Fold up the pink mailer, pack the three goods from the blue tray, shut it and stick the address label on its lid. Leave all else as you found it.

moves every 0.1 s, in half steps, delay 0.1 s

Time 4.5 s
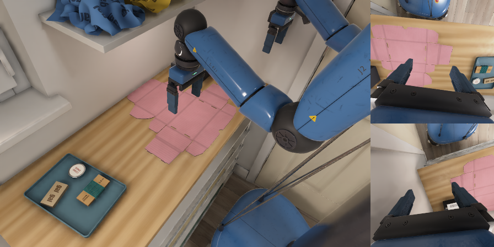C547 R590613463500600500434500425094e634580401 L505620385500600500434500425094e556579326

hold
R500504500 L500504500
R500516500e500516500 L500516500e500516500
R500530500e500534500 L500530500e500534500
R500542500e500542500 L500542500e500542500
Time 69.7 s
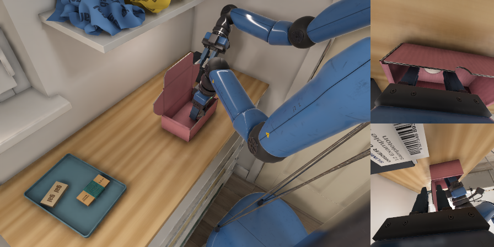C547 R525637458459566438583500444024e599583433 L520665420483598512443500418057e553603337

hold
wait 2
L500454500
L498408496500498500518
L485406478500492500500
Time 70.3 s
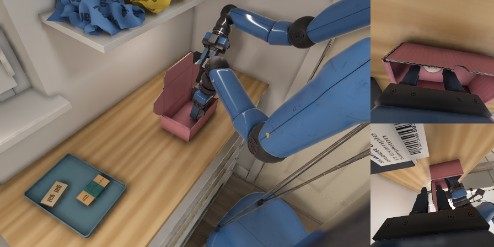C547 R525637458459566438583500444024e599583433 L520658420483598512443500418056e553603336

L468426452500484500500
L447456421500472500500
L430484399500464500500
L424496391500460500500
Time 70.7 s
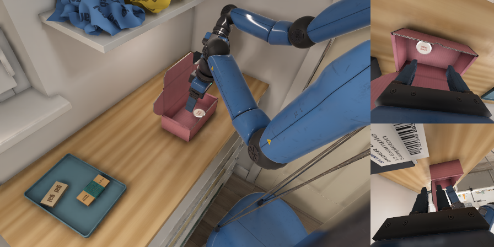C547 R525637458459566438583500444024e599583433 L513645410482598510454501411074e553605331

L425496390497460500500
L425496390497460500500
L424496391499458501500
L421498394499456501500
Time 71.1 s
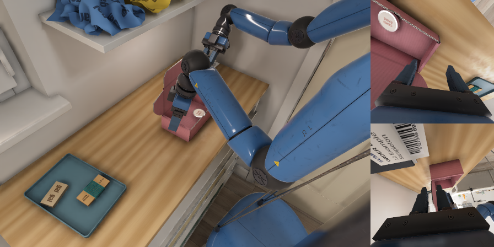C547 R525636458459566438583500444024e599583433 L496644386480598504482501402074e553607321

L415500397499452501500
L407502403499444501500
L403504410500438500500
L399506415500434500500
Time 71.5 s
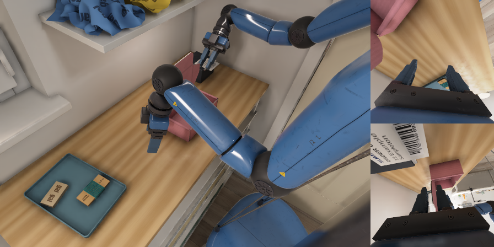C547 R525636458459566438583500444024e599583433 L475644361480598495525501403074e548606319

L396508418497432500500
L395508419497430500500
L398510422499432501500
L412534433499442501500
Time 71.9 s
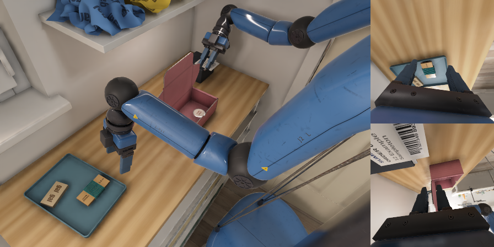C547 R525637458459566438583500444024e599583433 L452646344486598486570500429074e531602321

L433554449499456501500
L464538472499476501500
L488512489500492503500
hold
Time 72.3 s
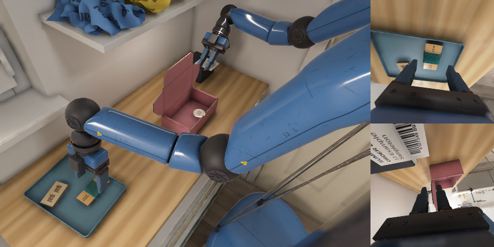C547 R525637458459567438583500444024e599583433 L440654334490598482586499450074e523599321

hold
L500500500500500500500
hold
L499512501
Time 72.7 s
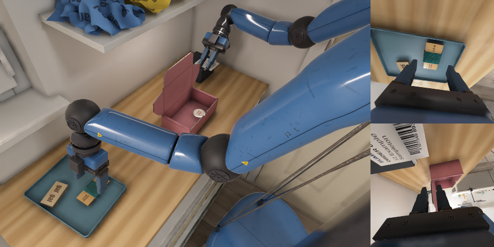C547 R525636458459566438583500444024e599583433 L441654334489598482587500450074e523599321

L496536502500498500500
L496548502
L499546501500498500500
L500534500
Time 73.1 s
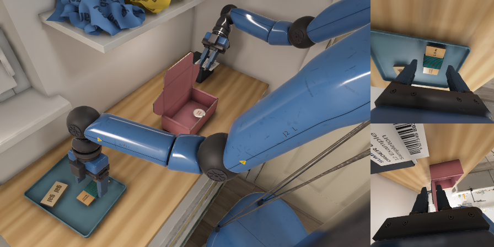C547 R525637458459566438583500444024e599583433 L440662335490598482587500451074e522598322

L500516500
hold
hold
L501500499500500500496
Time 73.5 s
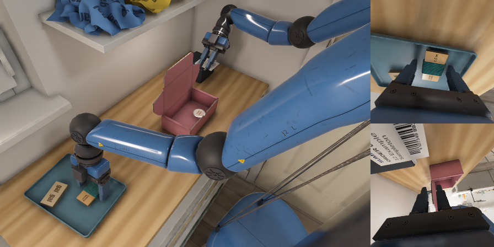C547 R525637458459566438583500444024e599583433 L440665335490598482587500451074e522598322

hold
L500500500500500500496
hold
L500500500500500500496
L500500500500500500496
L500500500500500500496
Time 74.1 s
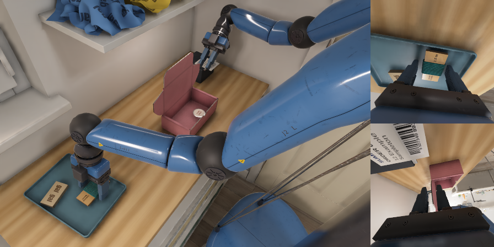C547 R525636458459566438583500444024e599583433 L440665335490598482587500451065e522598322

L501500499500500500496
L501500499500500500496
L500500500500500500496
L500500500500500500496
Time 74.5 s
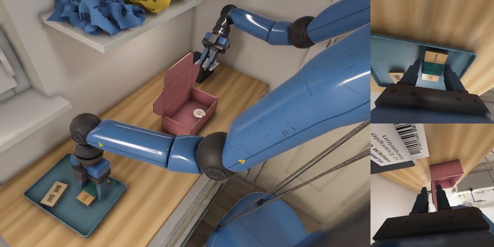C547 R525637458459566438583500444024e599583433 L440665335490598482587500451057e522598322

L500500500500500500496
hold
L500500500500500500496
hold
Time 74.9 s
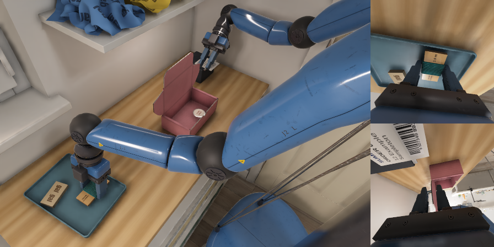C547 R525637458459566438583500444024e599583433 L440665335490598482587500451052e522598322

L500500500500500500496
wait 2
L501452501500502500500
L507408504500506500500
L528410520500524500500
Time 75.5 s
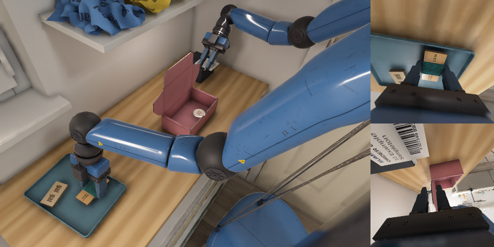C547 R525637458459566438583500444024e599583433 L440661335490598482587500451052e522598322

L551436536500546500500
L563462544499556499500
L566480547499560499500
L566490550500562500500
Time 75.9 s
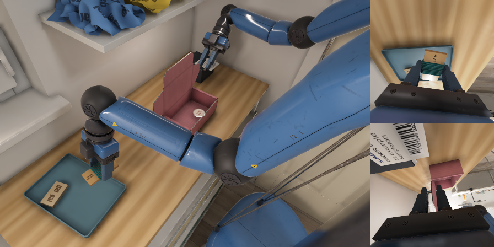C547 R525636458459566438583500444024e599583433 L451646343484598486565500424051e535603321

L566492550500562500500
L567492548501562499500
L567492548501560499500
L568492550500560500500
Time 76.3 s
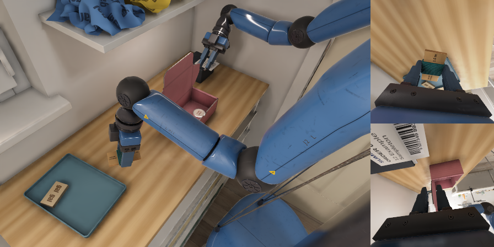C547 R525637458459566438583500444024e599583433 L464645353480598494528500404051e544606319

L570492554500560500500
L575494569501560499500
L578496583501558499500
L573500598500546500500
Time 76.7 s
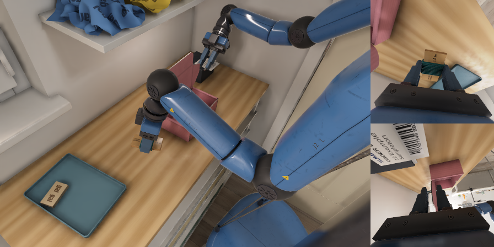C547 R525636458459566438583500444024e599583433 L480643366479598504481500402051e553607316

L569504610500536500500
L565506618501528499500
L561510616501522499500
L552526600501516499500
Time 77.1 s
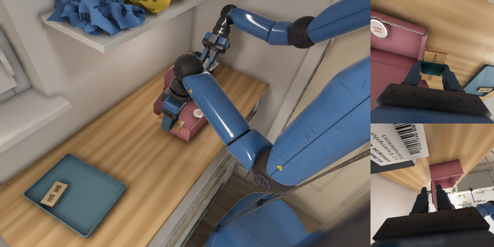C547 R525636458459566438583500444024e599583433 L496644389481598510453499412051e553607321

L538544576501512499500
L520562543501508499500
L503574514
L497570500
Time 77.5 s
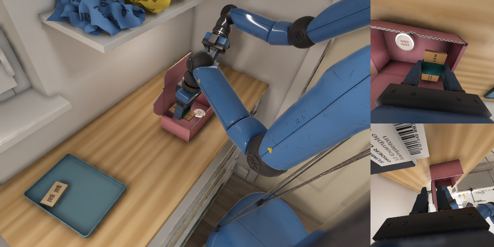C547 R525637458459566438583500444024e599583433 L505655406483598511443500418051e551605329

L497556497500498500510
L499530499500498500507
L500508500
hold
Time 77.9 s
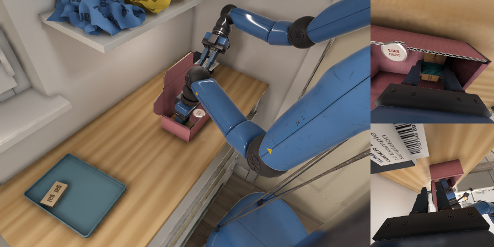C547 R525637458459566438583500444024e599583433 L504665406483598511444500417051e551605328

hold
hold
hold
hold
L500454500
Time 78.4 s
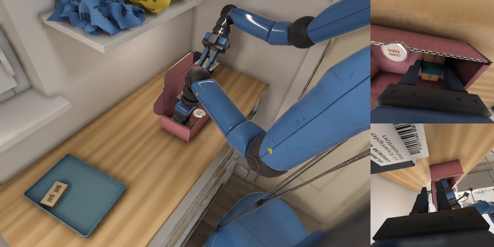C547 R525637458459566438583500444024e599583433 L504665406483598511444500417058e551605328

L500412497500500500530
L491408481501498501500
L479422458501496501500
L462452426499494501500
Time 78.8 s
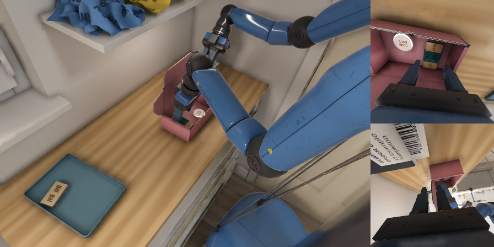C547 R525637458459566438583500444024e599583433 L503651404482598512445500417066e552605328

L448480400499492501500
L443494390500490503500
L440496391502490504500
L432496397500490503500
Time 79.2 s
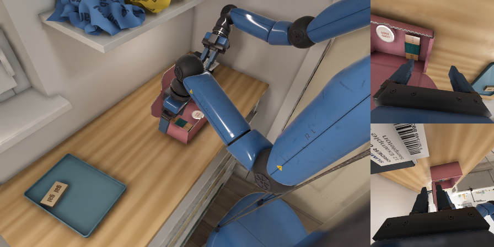C547 R525636458459566438583500444024e599583433 L491644382480597512450500413088e555607316

L421496405500490503500
L408500420500490503500
L397504432500490503500
L389504441500492503500
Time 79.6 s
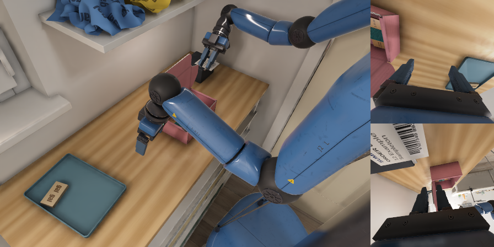C547 R525636458459566438583500444024e599583433 L476644364478597511456501410088e553607315

L386504444499492504500
L386504444499492504500
L387502445500492503500
L387502445500492503500
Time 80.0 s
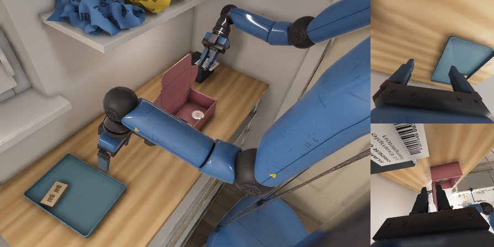C547 R525637458459566438583500444024e599583433 L448645350476596510462500407088e534603318

L387504445500490503500
L387504445502490504500
L389508446502492504500
L406530454500494503500
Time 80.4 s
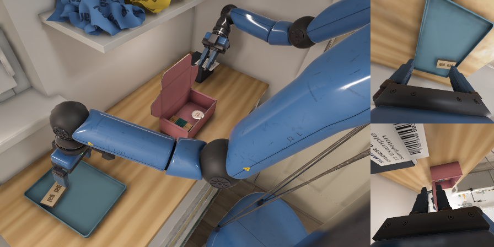C547 R525637458459566438583500444024e599583433 L424646337473596509469501405088e515595317

L429550465500494503500
L461536480
L487510493
hold
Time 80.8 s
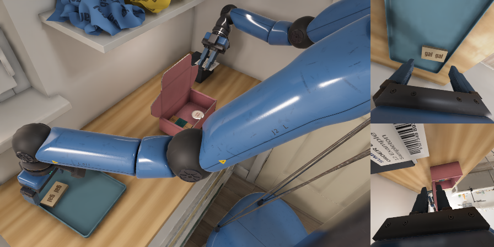C547 R525637458459566438583500444024e599583433 L411654331472596509472501404088e507589316

L501498501
hold
hold
L497510500500500500460
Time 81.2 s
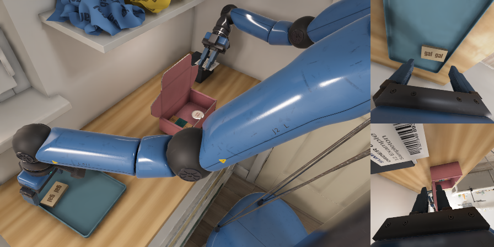C547 R525636458459566438583500444024e599583433 L411654331472596509472500404088e507589316

L497518500500500500460
L499518501500500500460
L499518501
L499520499
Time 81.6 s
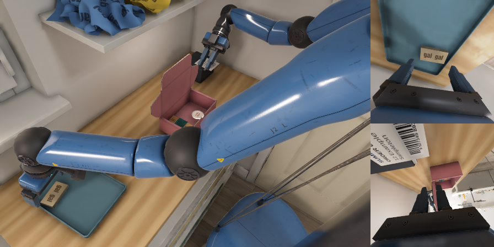C547 R525637458459566438583500444024e599583433 L410657331472596509472500404084e505588317

L499520499500500500460
L500518500500500500460
L501516501500500500460
L505510510500500500460
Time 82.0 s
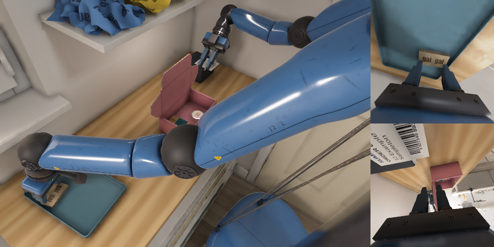C547 R525637458459566438583500444024e599583433 L410662331472596509472500404041e504587317

L511504518500500500466
L514504521
L512502519
L508494512
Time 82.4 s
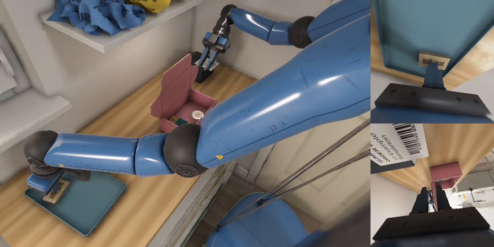C547 R525636458459566438583500444024e599583433 L412662335472596508472500404000e506589318

L504480504500500500540
L510466498500500500540
L518462495500500500540
L515474495500500500540
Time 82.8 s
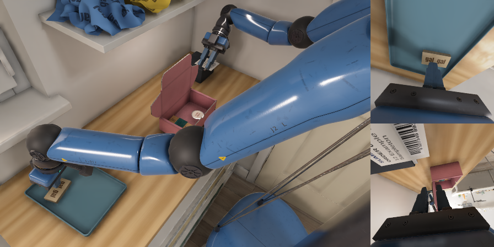C547 R525637458459566438583500444024e599583433 L414657336472596508472500404000e510592318

L506490497500500500540
L500500500500500500540
L499502501500500500540
L500500500500500500540
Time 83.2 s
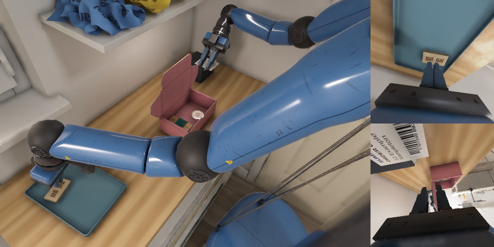C547 R525636458459566438583500444024e599583433 L416655335472596508472500404020e511592318

L500498500500500500540
L500498500500500500540
L500498500500500500532
hold
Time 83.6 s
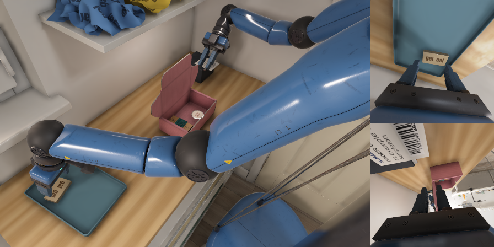C547 R525636458459566438583500444024e599583433 L415655335472596508472500404071e511592318

hold
L497520500500500500496
L494538500
L496528499
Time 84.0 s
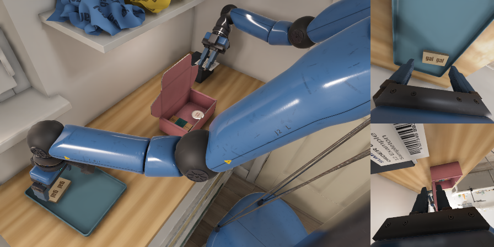C547 R525637458459566438583500444024e599583433 L415658335472596508472500404088e509591318

hold
hold
hold
hold
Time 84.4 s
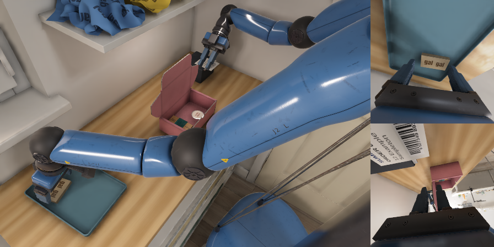C547 R525637458459566438583500444024e599583433 L415660335472596508472500404084e509591318

hold
L500502500
L500506500
L500510500
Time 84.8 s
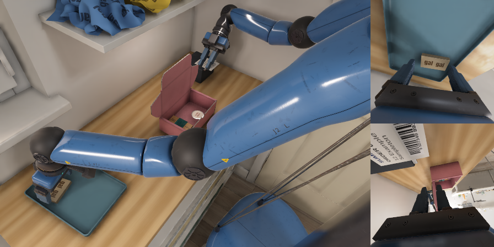C547 R525637458459566438583500444024e599583433 L415661335472596508472500404084e509591318

L500510500
L500510500
L500510500
L500510500
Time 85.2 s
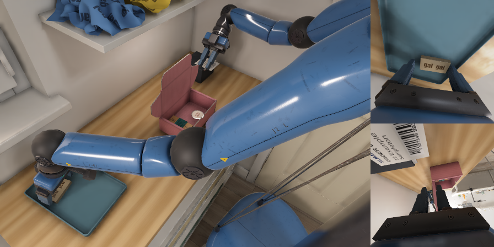C547 R525637458459566438583500444024e599583433 L414664335472596508472500404084e508590318

L501510499
L503506500
hold
L500500500
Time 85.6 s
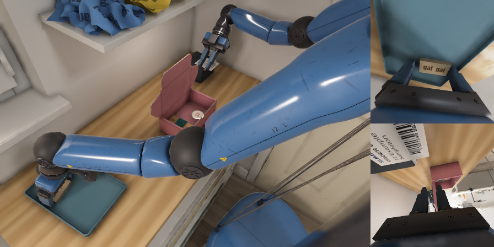C547 R525636458459566438583500444024e599583433 L415665335472596508472500404084e508590318

hold
L500500500500500500496
hold
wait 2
L501500499500500500496
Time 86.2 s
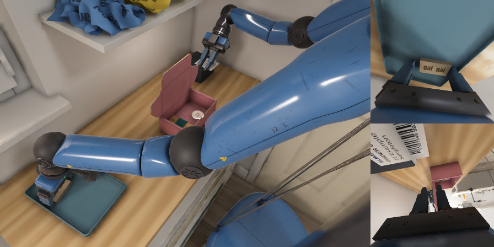C547 R525637458459566438583500444024e599583433 L415665335472596508472500404080e508590318

hold
L500500500500500500496
hold
L500500500500500500496
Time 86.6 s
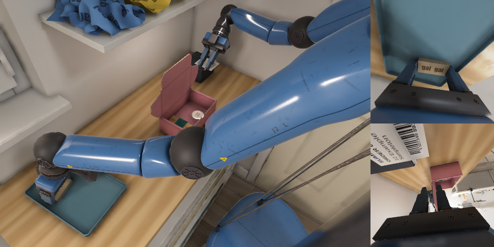C547 R525636458459566438583500444024e599583433 L415665335472596508472500404072e508590318

hold
L500500500500500500496
hold
L500500500500500500496
L500500500500500500505
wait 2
L501452499
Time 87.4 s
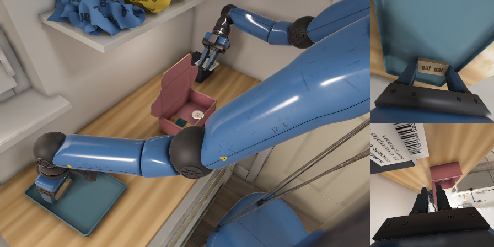C547 R525637458459566438583500444024e599583433 L415665335472596508472500404068e508590318

L510408504500502500500
L543410518500506500500
L582436535500510500500
L608462545500512500500
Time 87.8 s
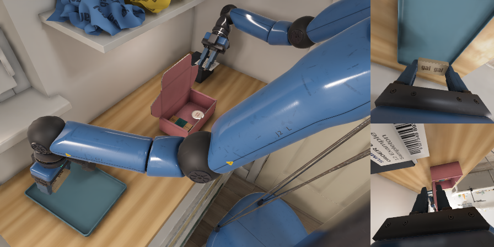C547 R525637458459566438583500444024e599583433 L419651337472596509470500405068e514594318

L618480552501512499500
L622490553501512499500
L622490553500514500500
L624490552500514500500
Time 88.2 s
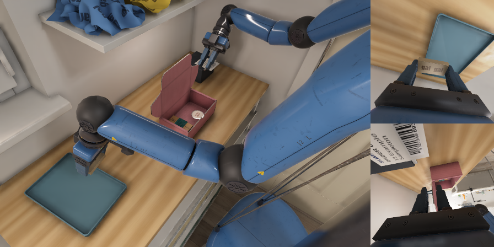C547 R525637458459566438583500444024e599583433 L447645349472595512460500408068e540605317

L622490553500514497500
L621492557500514497500
L616494563501512499500
L604496579501510499500
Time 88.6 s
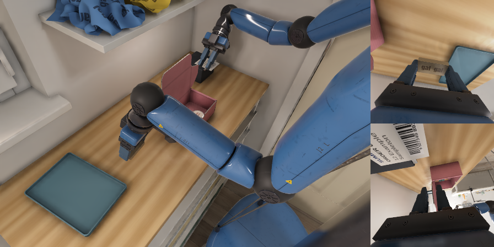C547 R525636458459566438583500444024e599583433 L474643361474596514451499413068e556608313

L593498594501508499500
L579502606501506499500
L572506613
L567506616500504500500
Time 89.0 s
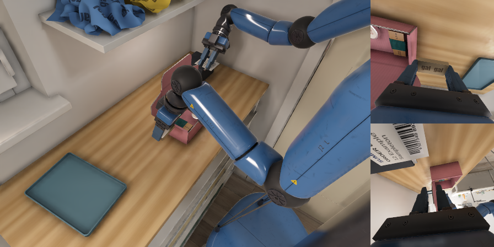C547 R525636458459566438583500444024e599583433 L491642379475596515447500415068e558608314

L567506616
L567504616501504499500
L564506614
L543526597
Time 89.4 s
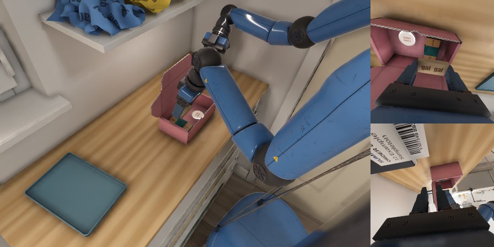C547 R525637458459566438583500444024e599583433 L507644408475596516445499417068e553605329

L520548576501502499500
L499562548
L485568525
L486564509
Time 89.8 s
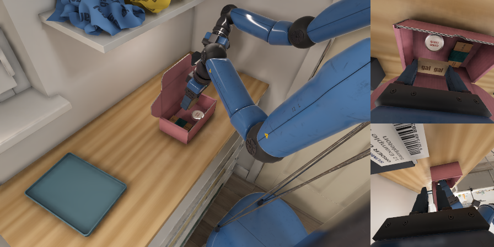C547 R525637458459566438583500444024e599583433 L510655422476596516444500417068e551603338

L494554503501500501510
L500530500501500501507
hold
hold
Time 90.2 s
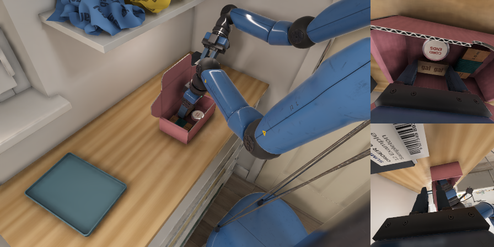C547 R525637458459566438583500444024e599583433 L509665423476596517444500417075e551603338

hold
hold
hold
L500500500
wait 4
